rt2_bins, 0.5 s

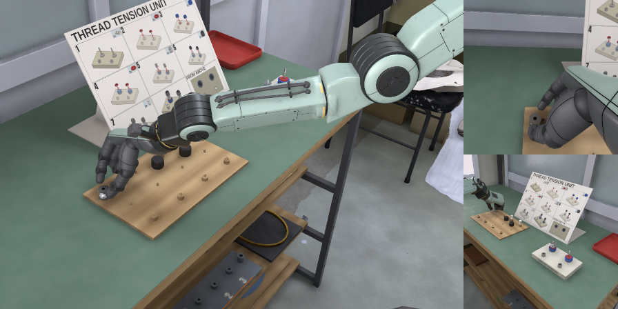R 685 540 40, 16 49 -86, 95 -31 0, 18, tips 19 30 148, 20 82 150, 8 52 90, -13 48 80. Camera 4 1029 721, 48 -64 -59, -77 -63 6

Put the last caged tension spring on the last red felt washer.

0 128 131 120 128 128 128 216 128 128 128 128 128 128 128 128 128 128 128 128
